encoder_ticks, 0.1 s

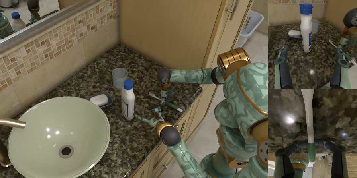R joints -23 33 18 111 45 -102 129, 183 -330 13, -15 13 -98, -65 -76 0, 7, tips 0 -11 83, 0 7 84. L joints 20 9 -54 111 -143 44 -105, 307 -169 167, 30 -89 -34, -95 -32 0, 83, tips 0 50 97, 0 -49 97. Torso joints 537. Camera 454 439 980, -9 -67 -74, -99 11 3
1785,2427,2256,3311,2555,887,3511,7,0,-11,83,0,7,84,2272,2154,1436,3306,419,2545,855,83,0,50,97,0,-49,97,537

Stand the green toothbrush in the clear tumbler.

1769,2462,2257,3337,2594,885,3545,0,0,-8,83,0,1,81,2272,2154,1436,3306,419,2544,855,83,0,50,96,0,-49,97,537
